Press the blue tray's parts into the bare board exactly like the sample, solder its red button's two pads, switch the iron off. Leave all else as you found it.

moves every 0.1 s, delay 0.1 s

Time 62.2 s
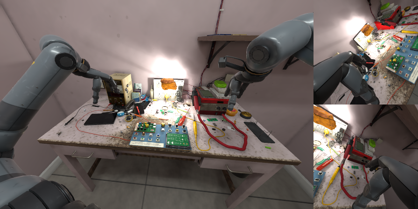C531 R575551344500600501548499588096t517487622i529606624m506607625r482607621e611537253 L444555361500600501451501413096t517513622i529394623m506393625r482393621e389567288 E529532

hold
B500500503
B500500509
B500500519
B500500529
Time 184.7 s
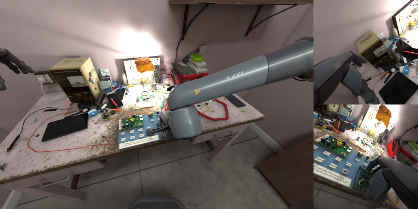C543 R510602318495600501490498600000t517535607i525557609m506545564r486542556e591507289 L376545336500600500520500402096t517513622i529394623m506393625r482393621e374546235 E500543

R500502500
R500502500
hold
R500503500
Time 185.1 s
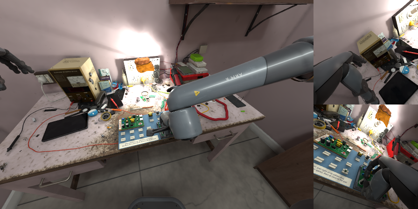C543 R510602318494600501491498600000t517534607i525557609m506545564r486542556e591508289 L376545336500600500520500402096t517513622i529394623m506393625r482393621e374546236 E500543

hold
R501503499
hold
hold
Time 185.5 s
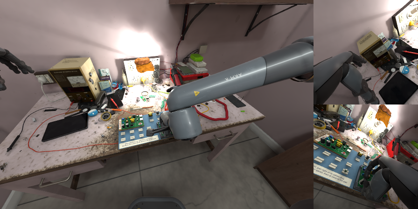C543 R510602318494600502491498600000t517534607i525557609m506545564r486542556e591508289 L376545336500600500520500402096t517513622i529394623m506393625r482393621e374546236 E500543

R501501500501500500500
R501499500501501501500
R500499500501501501500
hold
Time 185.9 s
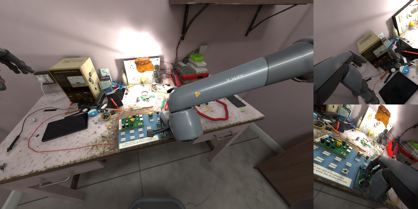C543 R510602318493600503492497600000t517534607i525557609m506545564r486542556e592508289 L376545336500600500520500402096t517513622i529394623m506393625r482393621e374546235 E500543

R500500500
hold
R501501500
R500502500
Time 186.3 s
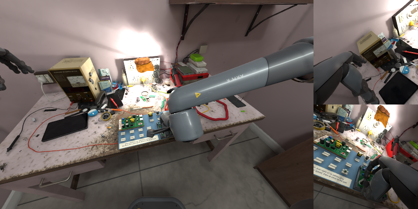C543 R510602318493600503491496600000t517534607i525557609m506545564r486542556e592508289 L376545336500600500520500402096t517513622i529394623m506393625r482393621e374546235 E500543

R500502500
R500503500
hold
hold
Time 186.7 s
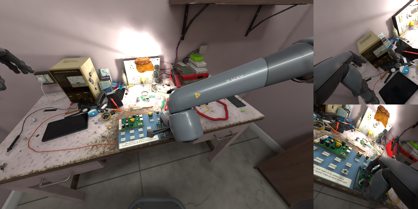C543 R510603318493600503491496600000t517534607i525557609m506545564r486542556e591508289 L376545336500600500520500402096t517513622i529394623m506393625r482393621e374546236 E500543

hold
hold
R500501500
R500503500
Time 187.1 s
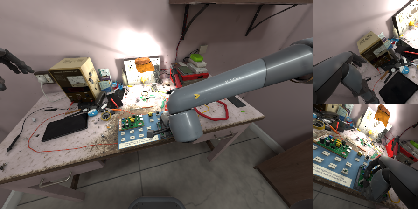C543 R510603318493600503492496600000t517534607i525557609m506545564r486542556e591508290 L376545336500600500520500402096t517513622i529394623m506393625r482393621e374546235 E500543

R500504500500499499500
hold
R500504500
Rt502506499
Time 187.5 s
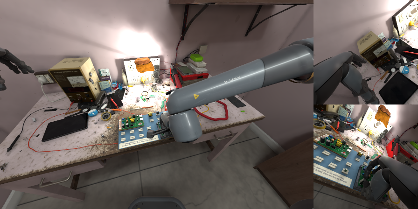C543 R510603318493600504491496599001t517534607i525557609m506545564r486542556e591508290 L376545336500600500520500402096t517513622i529394623m506393625r482393621e374546236 E500543

hold
hold
R500502500t501503499i500497498
R500500500500500500500t500500499i500499500
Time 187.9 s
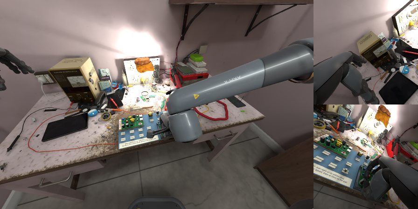C543 R510603318493600503491496599001t517534607i525557609m506545564r486542556e591508290 L376545336500600500520500402096t517513622i529394623m506393625r482393621e374546236 E500543

Rt500499500i500501500
Rt500498500i500502500
Rt500497500i500503500
R500499500i500504500m500500501r500500501
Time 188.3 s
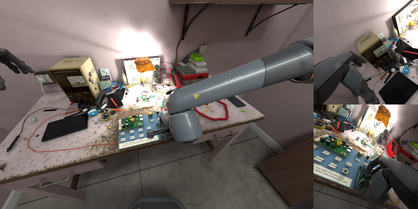C543 R510603318493600503491496599002t517533607i525557609m506545564r486542556e591508290 L376545336500600500520500402096t517513622i529394623m506393625r482393621e374546235 E500543

Rt500499500m500499505r500499505
R500497500500501500500m500498507r500497506
R497495500500505500500i500501500m500499508r500498507
R493494500500510500500t501500501r500499505
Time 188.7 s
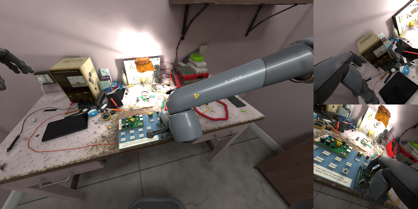C543 R510602318493600503492496600005t517531607i525561609m506544569r487540561e590507290 L376545336500600500520500402096t517513622i529394623m506393625r482393621e374546235 E500543

R492496500499518500500m500500504r500500504
R493499500499525500500m500500503
R494500499499528499500t500503499i500498499m500500501e463497515
R494500499498529499500t500502500i500499500m500500501r500500501e463499513
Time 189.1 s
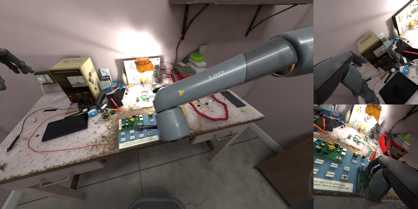C543 R507601318494600504518497598005t517531608i525562609m506544574r487540566e581507294 L376545336500600500520500402096t517513622i529394623m506393625r482393621e374546235 E500543

R494500500498529499500t500502499e467503511
R494500500499529500500t501503499i500497499m500500498r500501498
R494500500499529500500t500499500i500501500m500501500r500501500
R494500500498529499500t500501500i500498500m500500499
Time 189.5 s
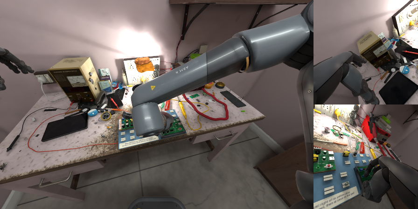C543 R504601318496600504563499577001t518534607i525559608m506544574r487541566e564508301 L376545336500600500520500402096t517513622i529394623m506393625r482393621e374546235 E500543

R494500500498529499500t499498501i500501501m500500501r500500501
R493500500499529500500
R494500500499529500500
R494501500498528500500
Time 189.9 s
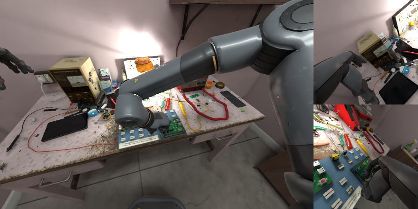C543 R501601318498600503588500547003t517533607i525560609m506544574r487541566e557512303 L376545336500600500520500402096t517513622i529394623m506393625r482393621e374546235 E500543

R489506500499523500500
R485511500499517500500
R486512499499510500500
R490509499500504500500
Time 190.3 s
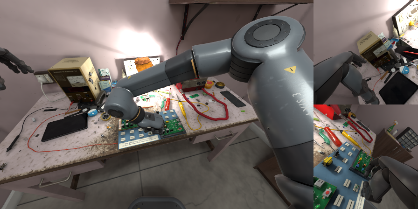C543 R496604318499600501599501511003t517532607i525560609m506544575r487541566e548519307 L376545336500600500520500402096t517513622i529394623m506393625r482393621e374546235 E500543

R495505500
hold
hold
hold
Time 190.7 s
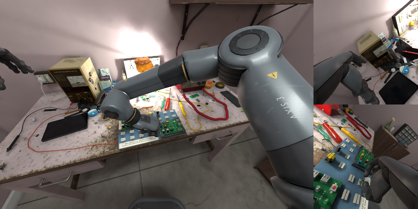C543 R494606317499600501600500509003t517532607i525560609m506544575r487541566e546520307 L376545336500600500520500402096t517513622i529394623m506393625r482393621e374546236 E500543

hold
R500504500
R500507500
R500506500500500499500
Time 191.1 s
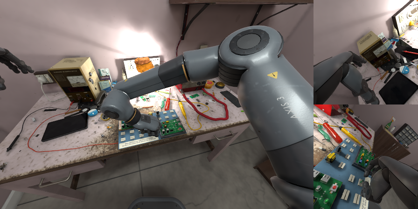C543 R494607318499600501600501509003t517532607i525560609m506544575r487541566e546521307 L376545336500600500520500402096t517513622i529394623m506393625r482393621e374546236 E500543

R500504500
hold
hold
Rt500503500i500497500
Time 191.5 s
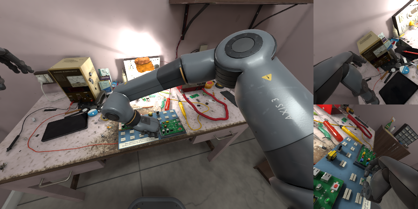C543 R494609318500600501600500509003t517532607i525560609m506544575r487541566e545522307 L376545336500600500520500402096t517513622i529394623m506393625r482393621e374546236 E500543

Rt500505500i499495500
Rt500505500
Rt500504500i499495500
Rt500503500i499495500
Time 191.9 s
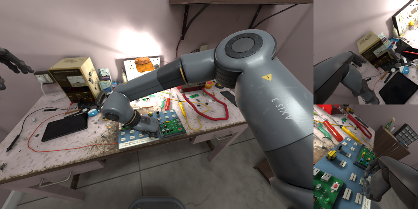C543 R494609318500600501600500509000t517536607i525556609m506544575r487541566e545522307 L376545336500600500520500402096t517513622i529394623m506393625r482393621e374546236 E500543

Rt500499500i500499500
Rt501502498i500498498m500500499r500500499
Rt502505497i500496497m500500497r500500497
Rt502506497i500495497
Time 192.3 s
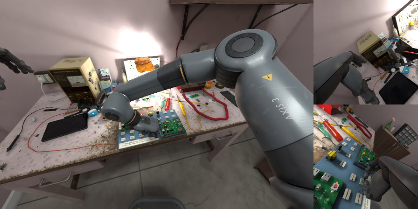C543 R494608318500600501600500509000t517536608i525554609m506544574r487541566e545522307 L376545336500600500520500402096t517513622i529394623m506393625r482393621e374546236 E500543

Rm500500497r500500497
Rt501507497m500500497r500500497
Rm500500497
Rm500500497r500500497
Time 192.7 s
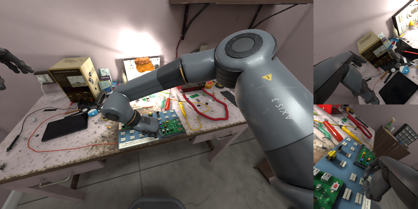C543 R494608318500600501600500509000t517537608i525554609m506544571r487541562e545522307 L376545336500600500520500402096t517513622i529394623m506393625r482393621e374546236 E500543

hold
Ri500494497m500500497r500500497
hold
hold
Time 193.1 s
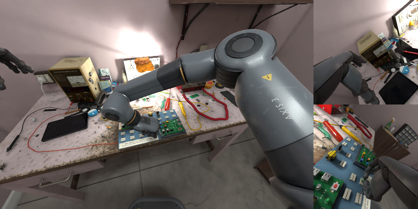C543 R494608318500600501600500509000t517537608i525554609m506544567r487541559e545522307 L376545336500600500520500402096t517513622i529394623m506393625r482393621e374546236 E500543

R500497500m500500497r500501498
R501493501
R507488503e508490497
R515485507e515486496
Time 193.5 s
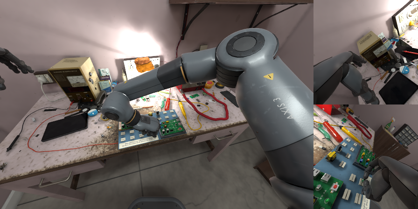C543 R494607318500600501600500509000t517537608i525554609m506544564r487542557e546521307 L376545336500600500520500402096t517513622i529394623m506393625r482393621e374546235 E500543

R526483513500500501500
R537484518
R543490521
R544498522
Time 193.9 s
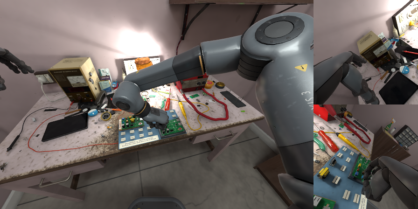C543 R505600323499600501600501509000t517537608i525554609m506544563r487542557e557515305 L376545336500600500520500402096t517513622i529394623m506393625r482393621e374546236 E500543

R539506519500501500500
R531509515
R520509510500500500500
R510507505
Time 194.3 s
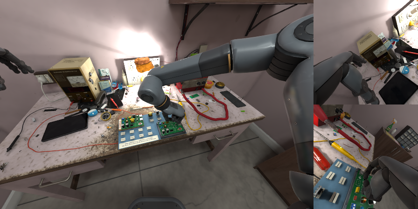C543 R522602332499600501600501508000t517537608i525554609m506544563r487542557e571515303 L376545336500600500520500402096t517513622i529394623m506393625r482393621e374546235 E500543

R504504502
hold
hold
hold
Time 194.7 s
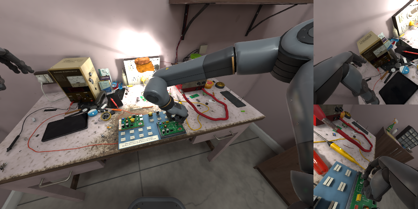C543 R525603333499600501600501509000t517537608i525554609m506544563r487542557e573516303 L376545336500600500520500402096t517513622i529394623m506393625r482393621e374546235 E500543

R500501500500501500500
R500502500501501500500
R500502500501501500500
hold
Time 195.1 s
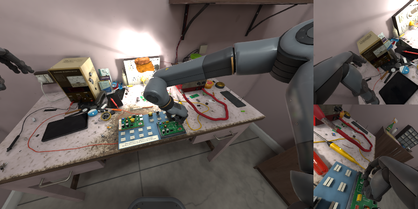C543 R525604333499600502600501508000t517537608i525554609m506544563r487542557e573516303 L376545336500600500520500402096t517513622i529394623m506393625r482393621e374546235 E500543

R500501500
R500502500
R500502500
R500502500
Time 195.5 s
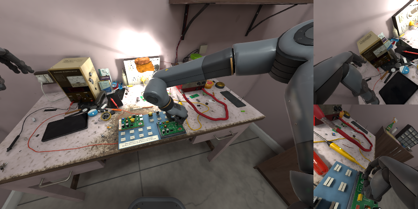C543 R525605333499600502600501507000t517537608i525554609m506544563r487542557e573517304 L376545336500600500520500402096t517513622i529394623m506393625r482393621e374546236 E500543

hold
hold
R500502499
R499503499
